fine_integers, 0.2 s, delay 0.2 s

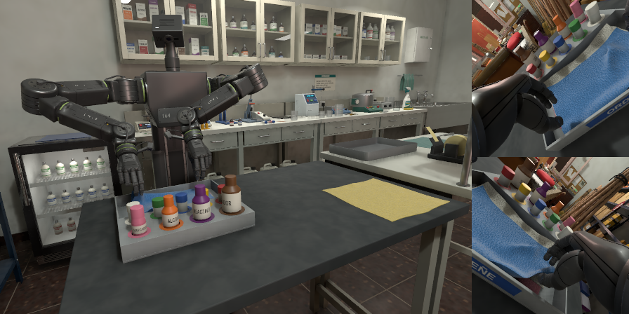R 491 -238 57, 21 0 -98, 98 1 21, 23, tips 13 22 105, 20 57 105, 5 57 105, -9 34 55, -18 33 50. L 481 -49 72, 4 0 -100, -100 -1 -4, 22, tips 13 -22 105, 20 -57 105, 6 -56 105, -8 -34 55, -18 -33 50. Base. Camera 1280 -286 327, -88 41 -23, 43 90 -4
49080,-23822,5668,21041,21173,2192,2256,1265,2170,10477,1996,5699,10510,539,5671,10516,-879,3411,5540,-1826,3267,4984,48068,-4939,7200,-22175,21864,-358,2237,1300,-2157,10450,1974,-5661,10527,558,-5647,10531,-832,-3389,5535,-1806,-3270,4987,0,0,0

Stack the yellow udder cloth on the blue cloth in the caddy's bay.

47832,-23797,9320,21049,21185,2186,2264,1239,2149,10418,1970,5714,10518,550,5711,10531,-882,3412,5544,-1799,3259,4943,47557,-4901,10382,-22177,21866,-338,2211,1311,-2105,10446,1986,-5732,10490,561,-5683,10506,-837,-3412,5542,-1751,-3267,4986,-3,-1,1
